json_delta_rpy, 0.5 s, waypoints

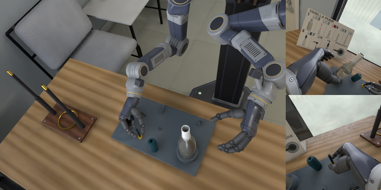R 543 -207 48, 42 64 -64, 83 -56 -1, 8, tips 15 30 124, 15 63 125, 6 44 75, -10 40 66, -21 39 59. L 479 70 162, 46 -73 -50, -85 -53 0, 76, tips 15 -1 124, 21 -92 126, 4 -93 125, -12 -93 122, -28 -94 108. Base. Camera 773 108 842, -40 -39 -83, -46 87 -19

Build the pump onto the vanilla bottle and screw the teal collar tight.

{"right": {"position": {"x": -0.1, "y": -0.3, "z": 0.2}, "grip": 0.00, "thumb": {"thumb_x": 0.1, "thumb_y": 7.1, "thumb_z": -0.9}, "index": {"index_x": 0.4, "index_y": -6.5, "index_z": -0.8}, "middle": {"middle_x": -0.3, "middle_y": -0.2, "middle_z": -0.4}, "ring": {"ring_x": 0.0, "ring_y": 0.0, "ring_z": -1.0}, "little": {"little_x": -0.1, "little_y": 0.2, "little_z": -0.4}}, "left": {"position": {"x": -0.1, "y": 0.0, "z": 0.0}, "thumb": {"thumb_x": 0.1, "thumb_y": -0.3, "thumb_z": -0.2}, "index": {"index_x": 0.0, "index_y": -0.1, "index_z": -0.7}, "middle": {"middle_x": 0.0, "middle_y": -0.2, "middle_z": 0.0}, "ring": {"ring_x": 0.0, "ring_y": 0.2, "ring_z": 0.0}, "little": {"little_x": 0.4, "little_y": -0.3, "little_z": -0.4}}}
